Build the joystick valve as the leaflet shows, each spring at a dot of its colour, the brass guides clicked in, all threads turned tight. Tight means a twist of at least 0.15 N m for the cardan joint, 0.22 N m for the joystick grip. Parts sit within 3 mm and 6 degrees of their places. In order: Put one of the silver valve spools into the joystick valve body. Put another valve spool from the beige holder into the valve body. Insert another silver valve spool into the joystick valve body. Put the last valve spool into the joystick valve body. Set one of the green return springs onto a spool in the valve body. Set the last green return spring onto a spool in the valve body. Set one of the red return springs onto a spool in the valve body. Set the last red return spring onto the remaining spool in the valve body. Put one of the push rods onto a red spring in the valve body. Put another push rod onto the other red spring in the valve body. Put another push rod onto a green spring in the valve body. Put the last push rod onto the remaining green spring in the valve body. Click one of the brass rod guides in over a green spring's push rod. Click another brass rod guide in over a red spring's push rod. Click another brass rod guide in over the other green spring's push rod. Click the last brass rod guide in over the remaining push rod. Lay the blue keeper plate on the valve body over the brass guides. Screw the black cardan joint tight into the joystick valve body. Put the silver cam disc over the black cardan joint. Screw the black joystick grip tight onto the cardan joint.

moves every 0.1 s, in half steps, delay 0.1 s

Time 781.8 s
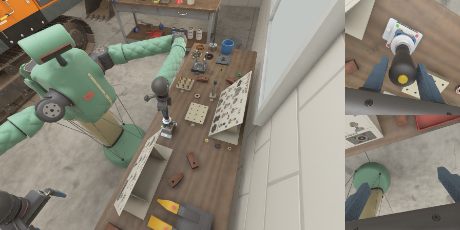C555 R377659254500600500459500409110e254632257 L475690383500600500504500600045e496652507

L499496501500382500500e500486494
L500498503500384500500
L498496504500386500500
L498498504500384500500e499486493
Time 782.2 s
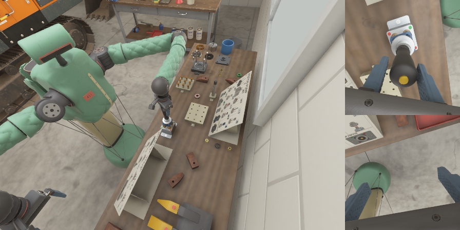C555 R377659254500600500459500409110e254632257 L475690383500600500437500578045e496648507

L500496503500384500500
L500496503500382500500
L499496501500384500500e500488494
L498498504500384500500
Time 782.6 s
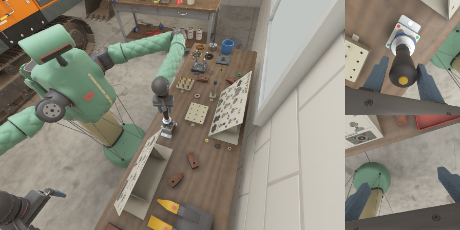C555 R377659254500600500459500409110e254632257 L475690383500600500400500497045e495646508

L498498504500384500500
L498498504500382500500e499484493
L499496501499384499500
L499496501499384499500
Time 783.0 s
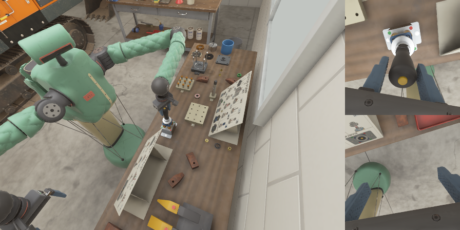C555 R377659254500600500459500409110e254632257 L475690383500600500435500424045e495642508

L500498503500386500500e499486493
L500498503500384500500
L498498504500384500500
L497498503500384500500e499484493
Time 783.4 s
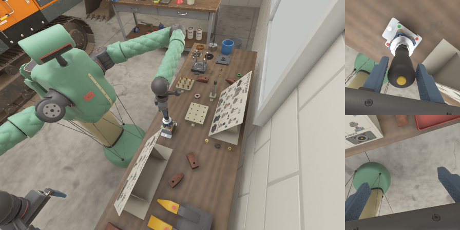C555 R377659254500600500459500409110e254632257 L475690383500600500510500401045e494638508

L498496504500392500500
L500496503499428499500
hold
hold
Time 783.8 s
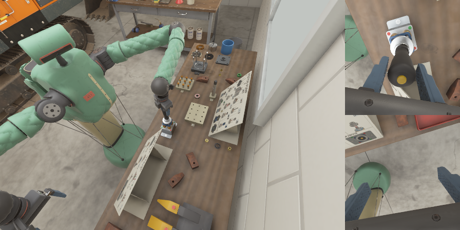C555 R377659254500600500459500409110e254632257 L475690383501600500566500425045e494635508

L498498504500500500483
hold
hold
hold
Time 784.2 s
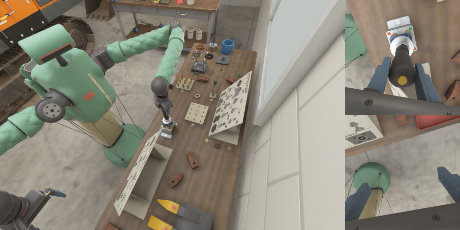C555 R377659254500600500459500409110e254632257 L474690384501600500566500425037e494635508

hold
hold
L499496501500546500500
L499496501500592500500e505514490
L499496501499616501500
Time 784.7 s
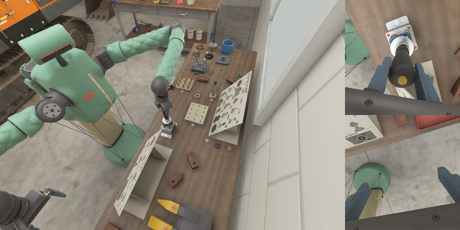C555 R377659254500600500459500409110e254632257 L475690383501600500550500414037e494635508

L499496501500618500500
L499496501500620500500e506524489
L499496501500616500500
L499496501500618500500
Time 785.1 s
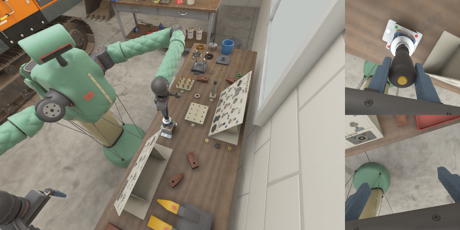C555 R377659254500600500459500409110e254632257 L475690383500600500471500404037e495639508

L500496503500618500500e505524490
L500496503500614500500
L500496503500616500500e503516489
L500496503500616500500
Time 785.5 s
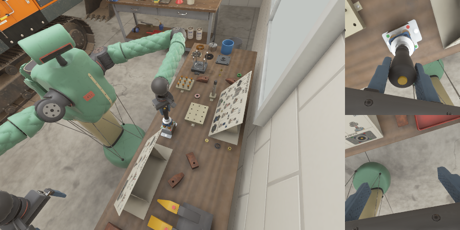C555 R377659254500600500459500409110e254632257 L474690383500600499410500456037e495643508

L500496503500616500500
L500496503500616500500e503514486
L500496503500614500500
L500496503500614500500
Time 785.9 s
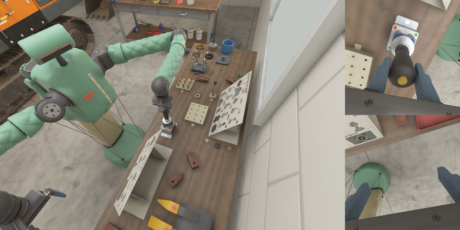C555 R377659254500600500459500409110e254632257 L474690383499600500407500536037e496647508

L500496503500616500500e503518486
L500496503500618500500
L501496501500616500500
L501496501500616500500e503516489
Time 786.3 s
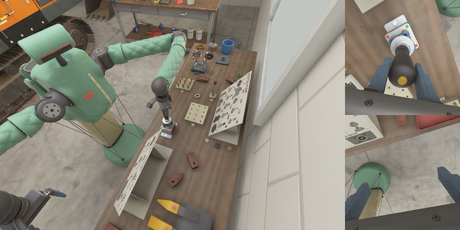C555 R377659254500600500459500409110e254632257 L474690383500600500463500593037e496649507

L501496501500616500500
L501496501500616500500
L501496501500618500500e503516492
L501496501500616500500
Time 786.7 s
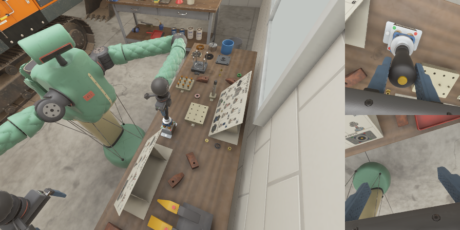C555 R377659254500600500459500409110e254632257 L474690383500600500543500590037e496653506

L501496501500614500500
L501496501500614500500e502512490
L501496501500610500500
L501496501500572500500
